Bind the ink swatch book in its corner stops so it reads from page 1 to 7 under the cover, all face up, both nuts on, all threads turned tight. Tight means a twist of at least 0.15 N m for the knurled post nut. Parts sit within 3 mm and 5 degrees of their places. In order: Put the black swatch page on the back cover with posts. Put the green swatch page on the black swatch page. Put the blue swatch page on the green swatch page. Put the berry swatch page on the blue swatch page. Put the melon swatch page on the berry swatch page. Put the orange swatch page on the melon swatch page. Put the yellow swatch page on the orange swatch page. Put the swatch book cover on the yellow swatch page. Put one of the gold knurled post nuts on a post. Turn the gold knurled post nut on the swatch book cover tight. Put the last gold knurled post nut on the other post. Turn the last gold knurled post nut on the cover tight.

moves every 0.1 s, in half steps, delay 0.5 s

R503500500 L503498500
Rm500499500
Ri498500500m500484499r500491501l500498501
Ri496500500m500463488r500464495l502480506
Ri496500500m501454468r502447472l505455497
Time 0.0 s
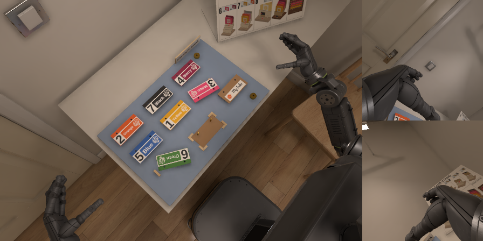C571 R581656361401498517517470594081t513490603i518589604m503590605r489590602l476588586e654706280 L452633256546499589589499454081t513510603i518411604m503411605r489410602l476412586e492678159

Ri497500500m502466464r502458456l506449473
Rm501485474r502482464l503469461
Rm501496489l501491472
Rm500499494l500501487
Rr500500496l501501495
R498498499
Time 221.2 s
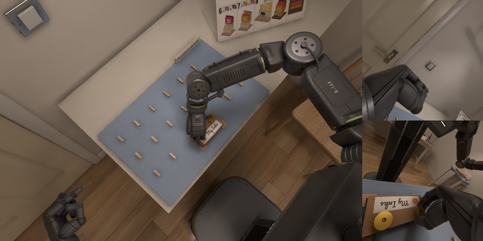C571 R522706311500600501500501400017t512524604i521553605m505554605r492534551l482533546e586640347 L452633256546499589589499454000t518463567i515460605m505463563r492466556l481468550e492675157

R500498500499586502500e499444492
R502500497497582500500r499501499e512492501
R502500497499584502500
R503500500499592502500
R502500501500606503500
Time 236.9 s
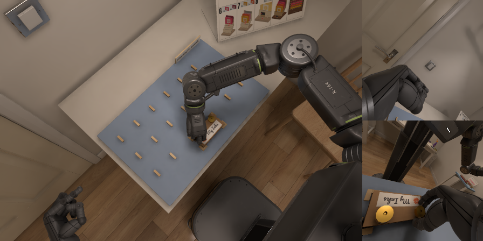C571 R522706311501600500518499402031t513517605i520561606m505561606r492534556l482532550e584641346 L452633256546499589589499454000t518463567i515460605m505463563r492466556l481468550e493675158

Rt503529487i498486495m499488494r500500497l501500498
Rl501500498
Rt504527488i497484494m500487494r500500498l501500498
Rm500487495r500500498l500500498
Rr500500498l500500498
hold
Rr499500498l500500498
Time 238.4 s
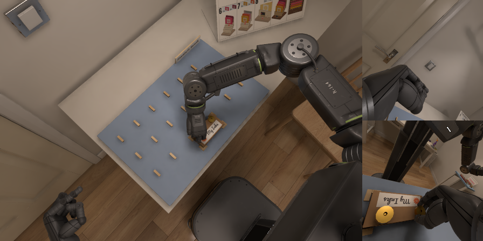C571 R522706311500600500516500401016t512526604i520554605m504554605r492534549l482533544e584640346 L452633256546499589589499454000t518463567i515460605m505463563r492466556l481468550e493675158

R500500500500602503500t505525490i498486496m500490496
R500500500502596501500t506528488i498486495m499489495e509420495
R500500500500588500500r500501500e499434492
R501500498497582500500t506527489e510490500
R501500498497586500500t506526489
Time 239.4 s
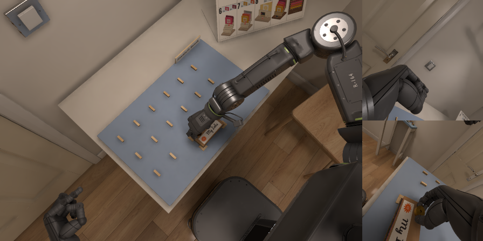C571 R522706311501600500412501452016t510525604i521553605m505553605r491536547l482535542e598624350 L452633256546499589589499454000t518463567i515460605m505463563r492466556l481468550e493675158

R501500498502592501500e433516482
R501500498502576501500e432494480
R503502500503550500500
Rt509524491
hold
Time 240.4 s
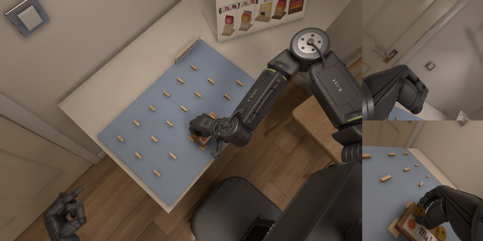C571 R522707310499600500421500561016t510525604i520553605m505554605r491536547l482535542e590638349 L452633256546499589589499454000t518463567i515460605m505463563r492466556l481468550e493675158

R503494500500492500500t500499500i500501500m501501500e503478502
R503490500500476500500t500498500i500502500m500501500e514472505
R502488501500444500500t501498500i500502500m500502500
R502490501500406500500t501497500i500503500m500503500
R503496502498376499500t501494500i500506500m500507500r500500502l500499501
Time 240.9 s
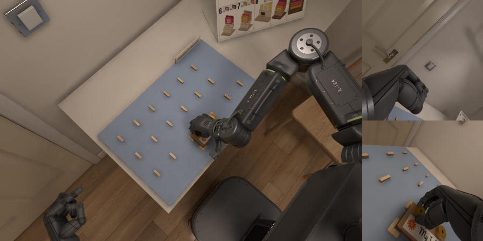C571 R522707311500600500422500562016t511525604i520553605m505554605r491536547l482535542e589638349 L452633256546499589589499454000t518463567i515460605m505463563r492466556l481468550e493675157

R504498501498360499500t502495500r500498505l500498504e537426501
R503500500499374502500m500503500r500499503l500499503
R500502503498404506500r500499505l501499505e480422480
R498502503498442506500r500499504e476448482
Rl501499503
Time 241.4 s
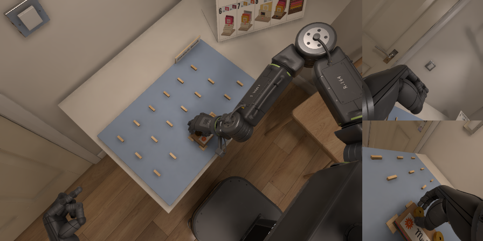C571 R522705310501600500409501540023t510521604i520557606m505557605r491536547l482535542e594633350 L452633256546499589589499454000t518463567i515460605m505463563r492466556l481468550e494674158

R500500503499488502500
R503500502500496500500i500498499r500500501l500500501
Rt500506500i500494499m500494500
R503500500t500511500i500495500m500489500
Ri500496500m500495500
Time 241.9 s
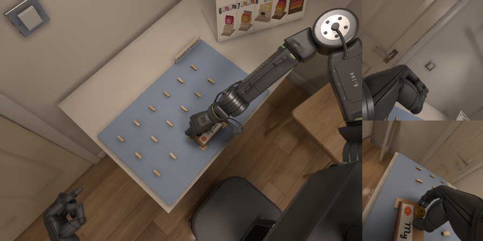C571 R522706310501600500407501463033t512516604i520562606m505562605r492534554l482533548e597619349 L452633256546499589589499454000t518463567i515460605m505463563r492466556l481468550e493675158

Rt500503500i500496500m500495500
Rt500498500i500495500m500500499
Rt501507498i499497499m500496498
Rt502519494i498493498m500491497r500500498l500500498
Rt503526490i498490497m499489496
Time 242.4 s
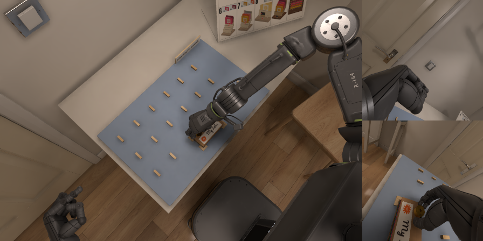C571 R522706311500600500409500458023t512521604i520557605m505557605r492534555l482533550e595617348 L452633256546499589589499454000t518463567i515460605m505463563r492466556l481468550e493675158

Ri498489497r500500497l501500498
Rt503525490i499488496m499489495l501501498
Ri498487495m500489495r500500498
Rt503525490r500500498l500500498
Rt503526489r500500498l500500498
Ri499487496m500489495r500500498
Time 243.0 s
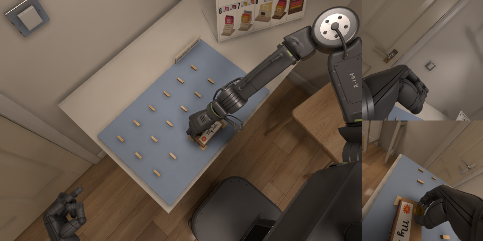C571 R522706311500600500409500459016t513525604i520555605m505553605r492534554l482533548e595617348 L452633256546499589589499454000t518463567i515460605m505463563r492466556l481468550e493675158

R502498497500504500500t503527488r500500498l500500498
R502500494500522500500i498486495r500501498l500501498
R502500494500544500500t503527488m500488495
R501498496500566500500
R500498500502580501500
R500498500500588503500t507528488i499488496r500501499l500501500e498564506
R499500502500590503500
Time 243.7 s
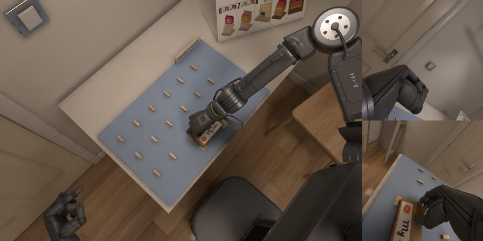C571 R522707311500600500409500460015t512526604i521555605m504552605r492534549l482534544e595617348 L452633256546499589589499454000t518463567i515460605m505463563r492466556l481468550e493675158

R502500501500590503500t512527489m500486494
R502500501500588503500
R503500500502580501500t516525490i498492498e444520485
R504500498500566500500t516524490m498487494e442494481
R504500498500544500500t516523491i498492497
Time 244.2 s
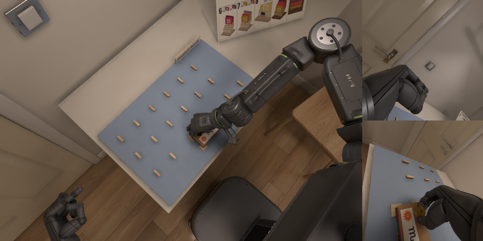C571 R522707310501600500400501506014t505526603i520552604m505554605r492535548l482535543e600631352 L452633256546499589589499454000t518463567i515460605m505463563r492466556l481468550e493675158

Rt515521492i498492497m498488495
R501500498t514520493i498492497m499489496
Rt515521492
Rt515522491i498491497m500488495
Rt513521492m500489495
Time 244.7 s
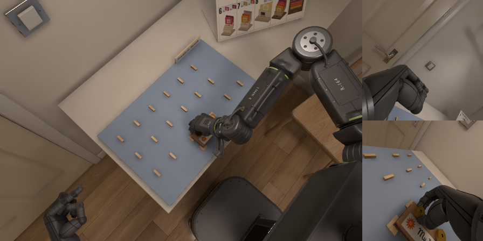C571 R522707311500600500418500557014t506526603i521553605m506554605r492536547l482535543e592637350 L452633256546499589589499454000t518463567i515460605m505463563r492466556l481468550e493675158

Rt507510498i499496499m499495498
Rt499500500i499500500m499500500e489488494
R501494498500492500500t500499500i500501500m499501500
R501488498500476500500t501499500i500502500m500502500
R503486500500452500500t502498500i500503500m500502500e534472511
R503488500500428500500t501497500i500503500m500503500e546468513
R503494502500412500500t503492500i500507500m500506500r500499503l500500502
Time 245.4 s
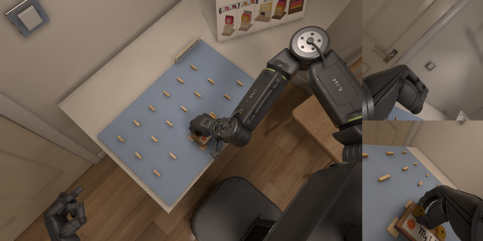C571 R522707311500600500422500562015t508526604i521553605m506554605r492536547l482535543e589636349 L452633256546499589589499454000t518463567i515460605m505463563r492466556l481468550e493675158

R503500500500402500500t504494500i500505500l500498504
R503504500499410502500r500498504l500499503
R503508500499424502500t503499501r500499505l501498504
R502506501499450502500
R502504501499472502500
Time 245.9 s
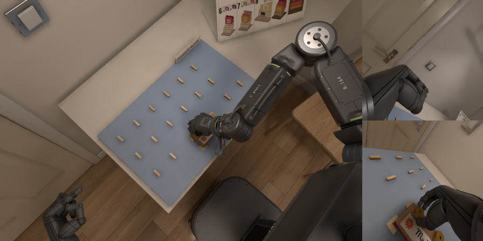C571 R522705310501600500410501544022t507522604i520557605m505557605r492536547l482535543e592631350 L452633256546499589589499454000t518463567i515460605m505463563r492466556l481468550e493675158

Rr500500501l500500502
Rt500502500m500499500r500500501
Rt500507500i499495501m500494500
Ri499490501m500490500
Rt500506500i500495500m500495500
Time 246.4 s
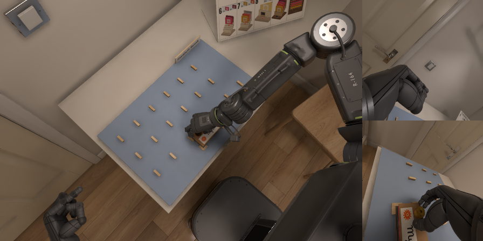C571 R522706310501600500401501487033t512516605i520562605m505562605r492533554l482533548e599625351 L452633256546499589589499454000t518463567i515460605m505463563r492466556l481468550e493675158

Rt500506500i500494500m500495500
Rt501506498i500495498m500496498
Rt502517494i499490497m500491496r500500498l500500498
Rt503526489i498486495m500487494
Rt502520493i498490497m500491496r500500497l501500498
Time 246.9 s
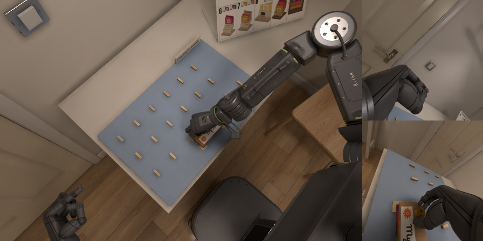C571 R522706311500600500402500482024t512521605i520557606m505557606r492534555l482533550e599624350 L452633256546499589589499454000t518463567i515460605m505463563r492466556l481468550e493675158

Rm500490496l501500498
Rr500500498
Rt501519493r500500498l500500498
hold
Rr500500498l500500498
hold
R503498500500504500500t500519493r500500498l500501498
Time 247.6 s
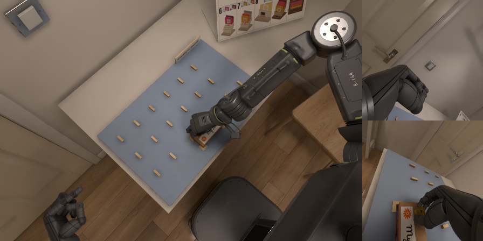C571 R522706311500600500402500482016t513524604i520553605m506554605r492533552l483533547e599624351 L452633256546499589589499454000t518463567i515460605m505463563r492466556l481468550e493675158

R501498498500522500500
R500498500500544500500
R502500501500566500500r499501499l500501499
R502500501500580500500
R502500501502586501500t505519494e466542494
R502500501502586501500
R503502502502578501500t510522493i498492497m498486494r500501499e448520485
R504502501502566501500t511523491i498491496e448506485
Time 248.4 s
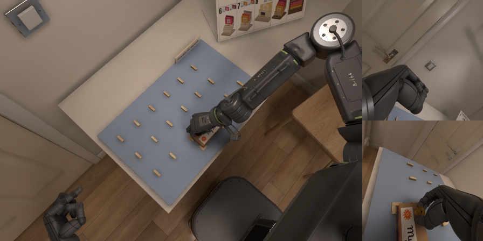C571 R522706310500600500400500492016t512524604i520552605m506554605r492533548l482534544e599627351 L452633256546499589589499454000t518463567i515460605m505463563r492466556l481468550e493675158

R506500502500542500500t511525490i498490496m498485493
R504500501500522500500r500501500
Rt510527489i498489496m499484493
hold
hold
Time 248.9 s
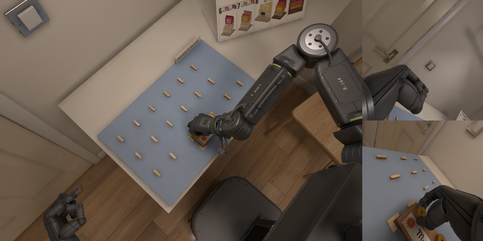C571 R521707310500600500412500547015t507525604i520550605m506555605r491534547l482535543e593635350 L452633256546499589589499454000t518463567i515460605m505463563r492466556l481468550e493675157

R504500501t509522491i498490496m501487494
Rt504511497i499495498m501494498
Rt499500500i499500500m500501500e496486499
R503498500t499499500i499501500m500501500
Rt500498500i499501500m500502500
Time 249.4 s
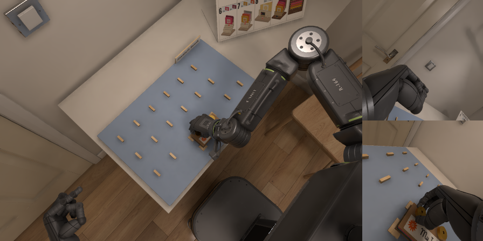C571 R522707310500600500422500562015t510525604i520551605m503554605r492536547l482535543e588635348 L452633256546499589589499454000t518463567i515460605m505463563r492466556l481468550e493674158

Rt501498500i500502500m500502500
Rt501497500i500503500m500503500
Rt502492500i500511500m500508500r500499503l500499503
Ri499511500m501506500
Ri500507500m502504500r500498504l501498503
Rt501499501i500501500r500499505l501498503
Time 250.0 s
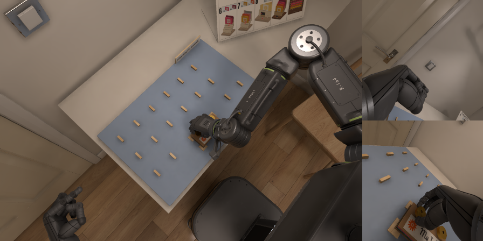C571 R522707310500600500422500562019t509523604i520553605m503556605r492536547l482535543e588633348 L452633256546499589589499454000t518463567i515460605m505463563r492466556l481468550e494674158

hold
R503496500e495490496
R504490501t501500500r500500502l500500501e497480498
R503480500m500499500
R505462504499498502500t501495500i500505500m500505500
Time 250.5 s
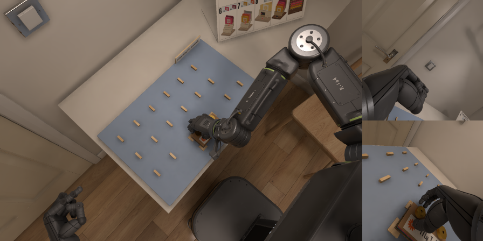C571 R522707310500600500422500562036t511515604i520565605m504564606r492534550l482533546e588633348 L452633256546499589589499454000t518463567i515460605m505463563r492466556l481468550e494674158

R511446509494496505500t500489500i500511500m500511500l500501501
R524436518485492509500t500485500i500515500m500516500
R539434528475486513500t500483500i500517500m500517500
R550442536467482517500t500484498m500515499
R555450540464480520500i500509498
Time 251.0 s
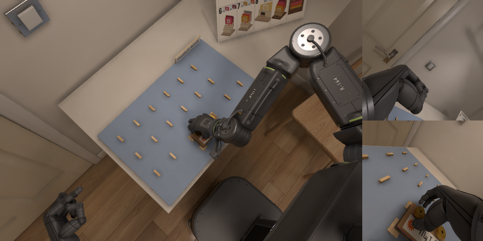C571 R522705310500600500422500562036t512515605i520564605m505564606r492533555l482532549e587631348 L452633256546499589589499454000t518463567i515460605m505463563r492466556l481468550e493674158

R557460541463480522500e659504503
R558466539463480522500
R558468542461480521500
R561470545461480521500
R561470545464482520500
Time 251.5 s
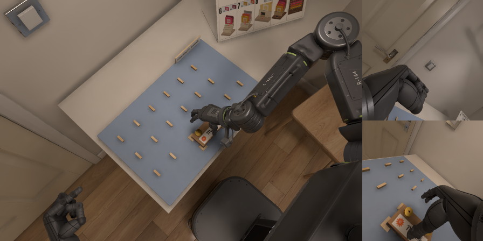C571 R526694314494599488418502557078t512494604i520585606m505585606r492534556l482533550e604626352 L452633256546499589589499454000t518463567i515460605m505463563r492466556l481468550e494674158

R560472543470484520500
R546476533478488516500
R528486519
hold
hold
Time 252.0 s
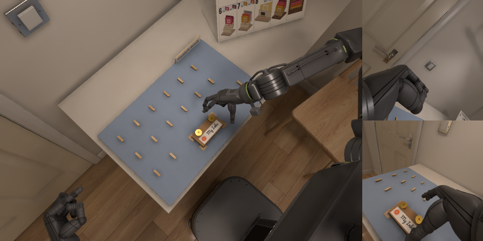C571 R538687321484591461410503544081t512489603i520587605m505589605r492534556l482533550e636628351 L452633256546499589589499454000t518463567i515460605m505463563r492466556l481468550e494674158

hold
R501498498
hold
hold
hold
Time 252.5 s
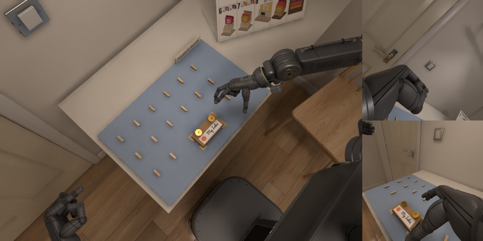C571 R546682327479582446407500537081t512489603i520587605m505589605r492534556l482533550e650632346 L452633256546499589589499454000t518463567i515460605m505463563r492466556l481468550e493674158

hold
hold
hold
hold
hold
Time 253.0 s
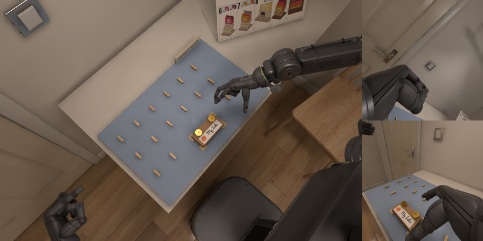C571 R546682327479582446407500536081t512489603i520587605m505589605r492534556l482533550e650632346 L452633256546499589589499454000t518463567i515460605m505463563r492466556l481468550e493674158

hold
hold
hold
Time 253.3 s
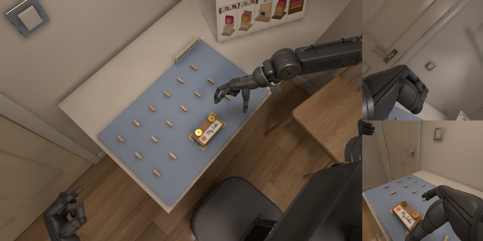C571 R546682327479582446407500536081t512489603i520587605m505589605r492534556l482533550e650632346 L452633256546499589589499454000t518463567i515460605m505463563r492466556l481468550e493674158

hold
hold
hold
hold
hold
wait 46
done
